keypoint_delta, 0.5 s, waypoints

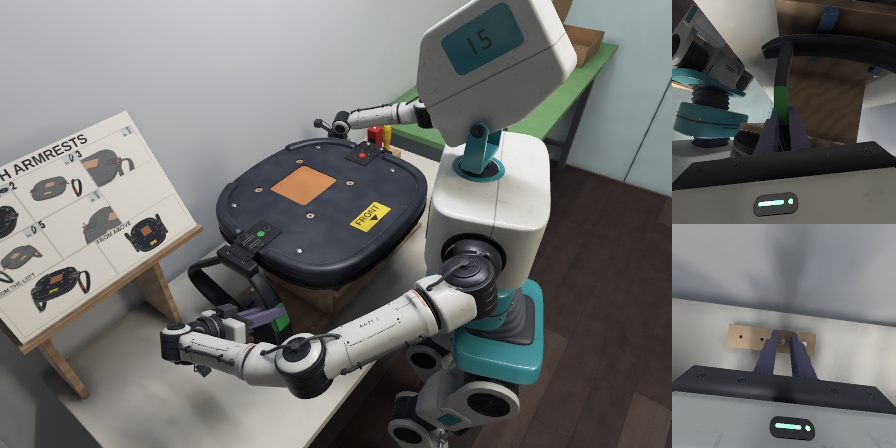R -76 1015 1455, -29 93 23, 63 0 78, 22. L -169 887 701, 65 42 63, -76 33 56, 16. Base. Camera 1057, -2 66 75, 100 3 0

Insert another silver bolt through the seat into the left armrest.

R500500500514500517487499483 L510498512511495493486506511 B500500500
